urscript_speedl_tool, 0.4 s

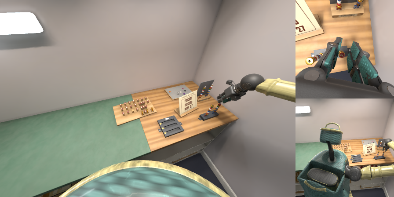R 545 498 526, 2 91 41, 100 1 -7, 24. Base. Camera 669, 0 68 73, 100 0 0

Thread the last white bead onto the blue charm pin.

speedl(in_tool([0.129, -0.065, -0.081, -0.20, -0.01, 0.45]), a=5)
rq_move(200)
set_base([0.000, 0.000, 0.000])
